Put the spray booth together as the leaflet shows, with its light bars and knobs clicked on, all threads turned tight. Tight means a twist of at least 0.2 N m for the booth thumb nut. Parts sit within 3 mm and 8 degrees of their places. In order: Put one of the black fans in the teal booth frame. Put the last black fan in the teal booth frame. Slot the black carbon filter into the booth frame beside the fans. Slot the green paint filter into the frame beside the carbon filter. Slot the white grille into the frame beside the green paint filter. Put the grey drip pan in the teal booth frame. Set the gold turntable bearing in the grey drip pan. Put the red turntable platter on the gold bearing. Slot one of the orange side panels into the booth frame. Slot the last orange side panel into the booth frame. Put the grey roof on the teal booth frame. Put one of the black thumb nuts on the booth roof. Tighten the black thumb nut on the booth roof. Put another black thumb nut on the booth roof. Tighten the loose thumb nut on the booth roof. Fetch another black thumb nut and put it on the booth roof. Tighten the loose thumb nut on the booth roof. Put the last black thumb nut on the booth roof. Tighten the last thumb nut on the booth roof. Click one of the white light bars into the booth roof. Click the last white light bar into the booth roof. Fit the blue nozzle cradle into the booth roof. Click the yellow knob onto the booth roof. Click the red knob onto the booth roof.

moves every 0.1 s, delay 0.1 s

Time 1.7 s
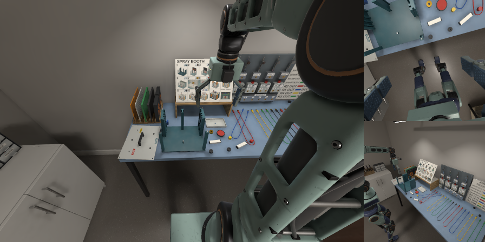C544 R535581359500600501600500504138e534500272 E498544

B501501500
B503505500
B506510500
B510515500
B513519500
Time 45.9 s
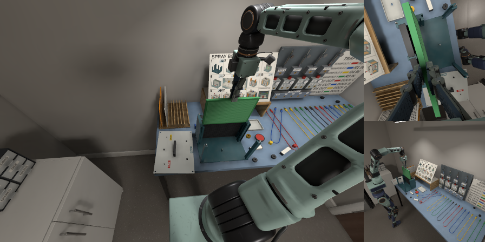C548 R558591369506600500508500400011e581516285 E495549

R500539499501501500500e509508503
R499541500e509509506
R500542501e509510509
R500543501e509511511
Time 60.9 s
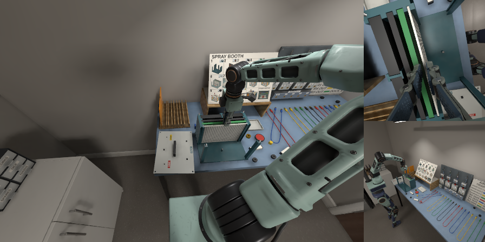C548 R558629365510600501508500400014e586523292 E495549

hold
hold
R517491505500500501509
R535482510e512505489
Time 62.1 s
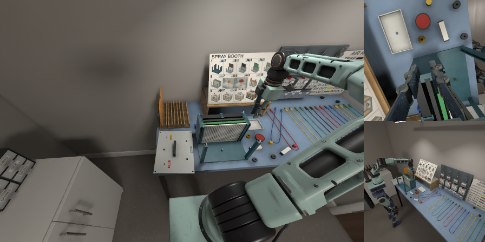C548 R600624377502600500508500400023e600536290 E495549

R539523515e511528515
R530535514501500500500
R519544513
R511548512
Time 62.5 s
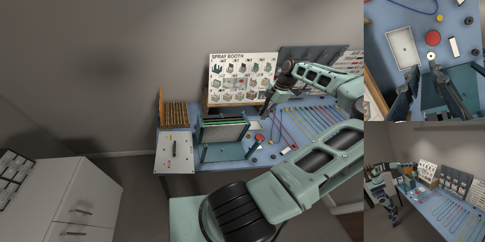C548 R616635383500600500507500400023e605549296 E495549

R507548511e505528515
R506545510e505529513
R505541509501500500500
R504536507
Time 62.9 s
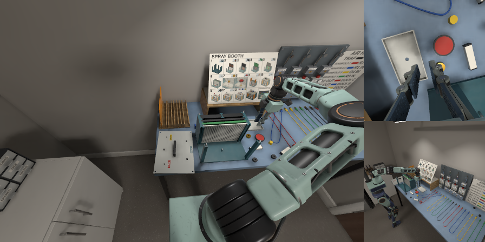C548 R620655387500600500507500400023e607561303 E495549

R502521505
hold
hold
hold
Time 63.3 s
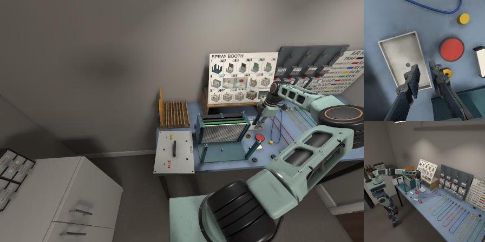C548 R621663389500600500507500400023e607567306 E495549

hold
R500511500
R501521500
R501524500
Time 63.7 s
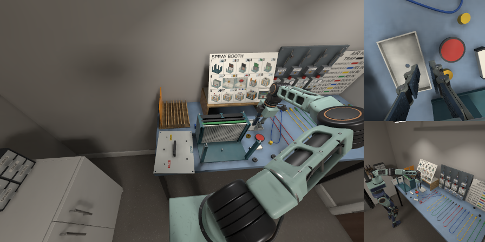C548 R621666389500600500507500400023e607568306 E495549

R501520500e502514503
R500511500500501500500
R500504500
hold
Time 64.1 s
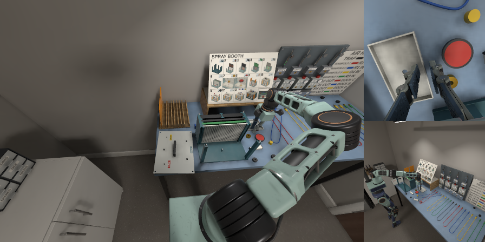C548 R621673389499600500507500400023e607573307 E495549

hold
R500500500500500499477
hold
R500499500500500500500
hold
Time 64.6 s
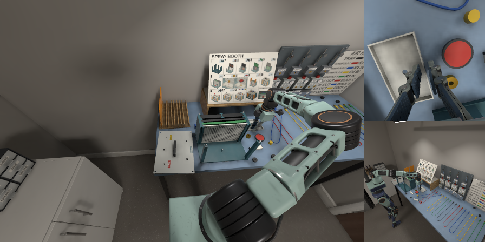C548 R621673389500600500507500400012e607572308 E495549

hold
hold
R500487500
R500465500
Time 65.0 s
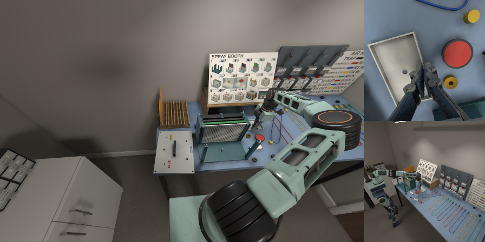C548 R621673389500600500507500400002e607573307 E495549

R500447500e498474492
R500443500e497476493
R500444500
R500444500
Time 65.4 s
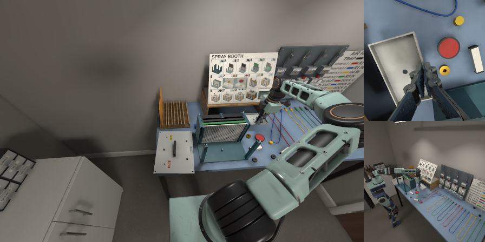C548 R621654389500600500507500400002e606563305 E495549

R498444499
R496445497e492477494
R488452489e495476487
R476462479
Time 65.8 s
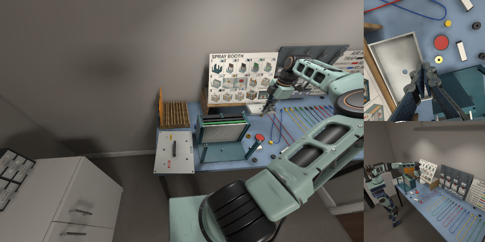C548 R620629388500600500507500400002e603551302 E495549

R466473471
R460484467e495470466
R457493465e494474466
R457496464e491475467
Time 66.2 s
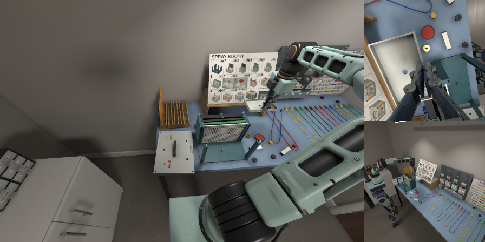C548 R607616377501600501507501400002e600537289 E495549

R456495463499499501500e488476469
R456495463e486477470
R457495464e484478471
R457495464e483479472
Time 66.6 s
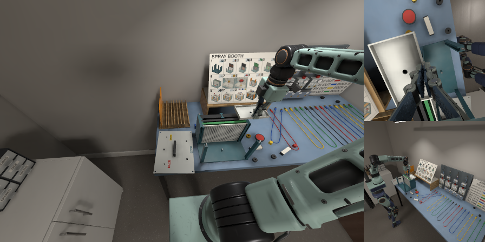C548 R588614361502600500508500400002e595525275 E495549

R457497464e483481473
R457501464e483484474
R462512469
R470530476
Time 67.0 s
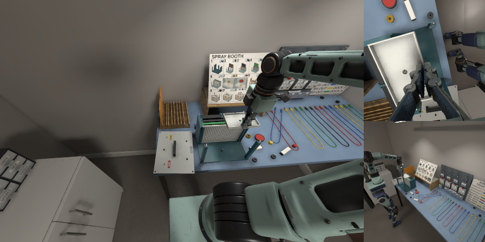C548 R569613345501600500508500400002e586516263 E495549

R481544485e503502509
R492551494e510508521
R498555499e512512529
R499555500e513514532
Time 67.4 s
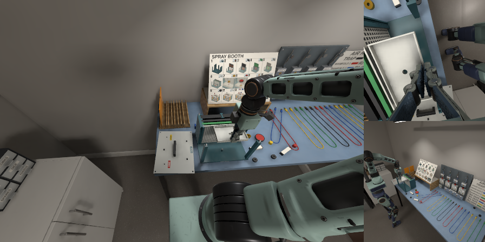C548 R561631338501600499507499400002e586516267 E495549

R499550500e512516531
R500544500e510516529
R500531500501499500500
R500513500
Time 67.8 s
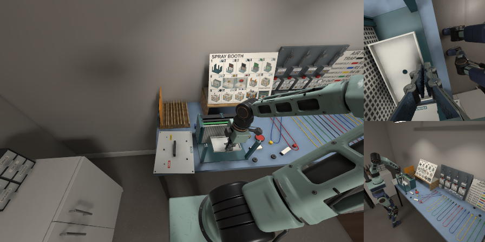C548 R560653337500600499508499400002e591524281 E495549

hold
R500499500
hold
hold
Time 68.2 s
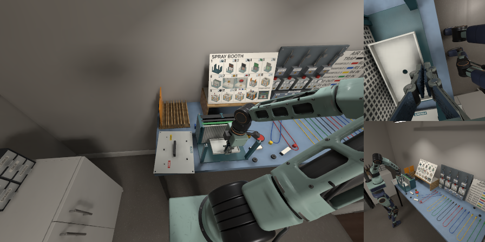C548 R560657337500600500508500400002e592525283 E495549

hold
R500510500
R500520500
R500518501
R500510500
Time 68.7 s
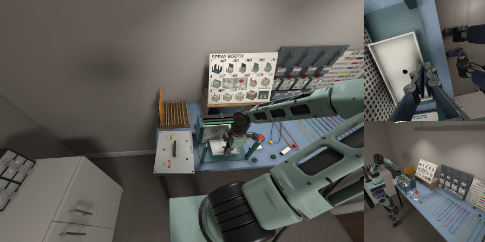C548 R560661337500600500508500400002e593527287 E495549

R500506500
R500506500
R501506500e504505502
R500505500
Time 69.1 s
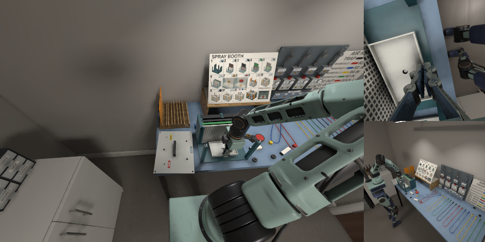C548 R560665338500600500508500400002e593529290 E495549

hold
hold
hold
R500505500
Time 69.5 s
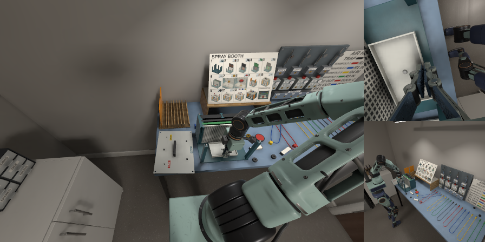C548 R560666338500600500508500400002e594530291 E495549

R500509500
R500509500
R500505500
R500502500
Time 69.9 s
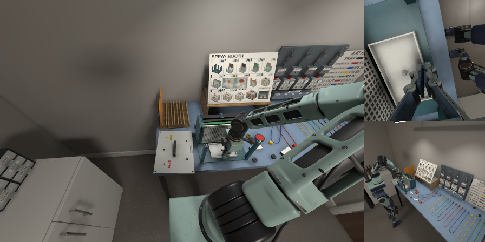C548 R560669337500600500508500400002e595532293 E495549

hold
hold
R500500500500500500514
hold
